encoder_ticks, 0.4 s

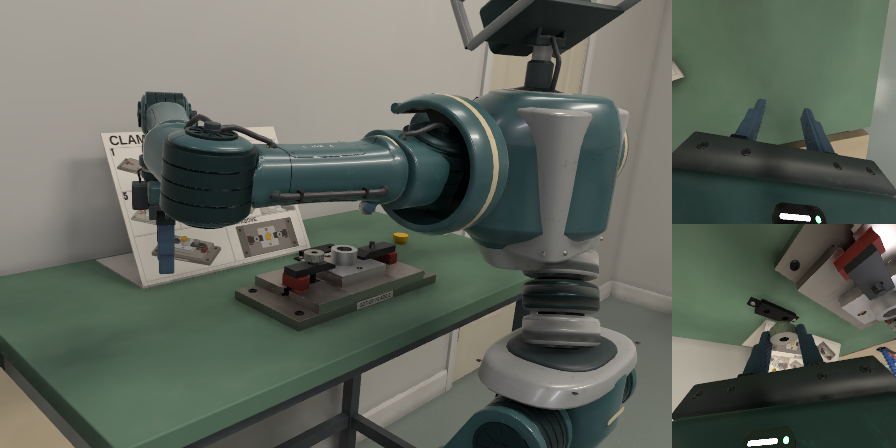R joints 101 57 -103 126 -101 53 -155, 441 -124 127, 37 41 -84, -75 66 -1, 35. L joints 110 87 -104 114 -87 95 -91, 360 420 131, 0 0 -100, -88 48 0, 50. Torso joints 380. Base. Camera -401 874 431, 66 -71 -26, -72 -69 7
3192,2694,877,3476,894,2647,280,35,3296,3039,865,3346,1062,3129,1007,50,380,0,0,2048

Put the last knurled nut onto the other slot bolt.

3180,2611,897,3569,896,2638,268,24,3297,3039,866,3346,1062,3130,1007,50,380,0,0,2048
